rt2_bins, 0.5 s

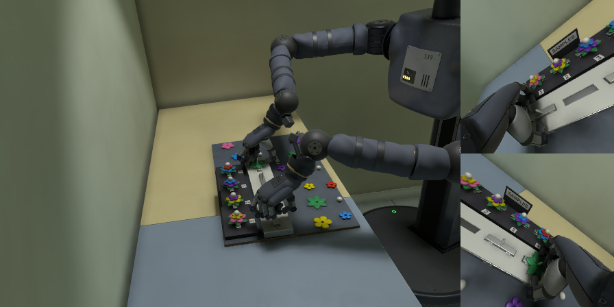R 613 -133 30, 2 6 -100, 95 -31 0, 30, tips 16 16 107, 16 78 107, 6 44 74, -10 41 66, -21 39 60. L 698 123 37, 0 0 -100, -98 22 0, 27, tips 16 -17 107, 16 -76 108, 6 -44 74, -10 -40 65, -21 -39 59. Camera 1059 810 667, -31 -82 -49, -91 40 -9

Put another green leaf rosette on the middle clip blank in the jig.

0 104 125 151 128 130 111 175 128 128 128 128 128 128 128 128 128 128 128 128 128 128 128 107 125 144 127 129 110 181 128 128 128 128 128 128 128 128 128 128 128 128 128 128 128
